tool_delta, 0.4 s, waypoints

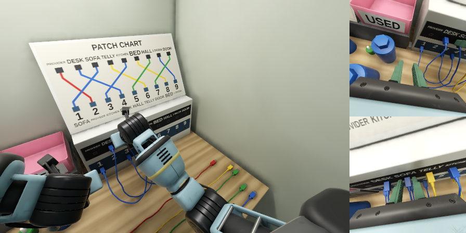R -205 424 450, -41 74 53, 79 0 61, 25. L -274 410 239, -41 75 52, 79 1 62, 25. Base. Head -22 34. Camera 602, 0 56 83, 100 0 0

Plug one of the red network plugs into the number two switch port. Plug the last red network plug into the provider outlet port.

R474530444494502507500 L493506494505500495500 B500500500
